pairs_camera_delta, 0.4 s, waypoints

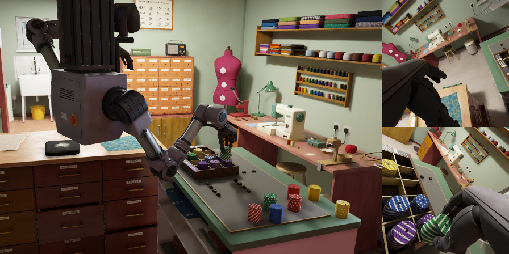R 165 103 1681, 10 96 27, 47 -29 83, 37, tips 15 18 124, 23 71 125, 5 69 125, -12 43 55, -28 40 51. L -372 -319 1935, -3 97 24, -73 14 -67, 96, tips 15 12 123, 26 -105 124, 5 -106 125, -16 -106 122, -40 -102 103. Base. Camera 1545, 3 -97 -24

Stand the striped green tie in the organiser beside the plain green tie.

R: position x=-1 y=+0 z=+0 rotation rx=+0.2 ry=+0.0 rz=+0.0 grip=-15 thumb thumb_x=+1 thumb_y=+13 thumb_z=-2 index index_x=+0 index_y=-6 index_z=-1 middle middle_x=+0 middle_y=-5 middle_z=-1 ring ring_x=+0 ring_y=+0 ring_z=+0 little little_x=+0 little_y=-1 little_z=+1 | L: position x=+0 y=+1 z=+0 rotation rx=+0.1 ry=-0.1 rz=+0.2 | base forward=-9 left=+74 turn_left=+6.3
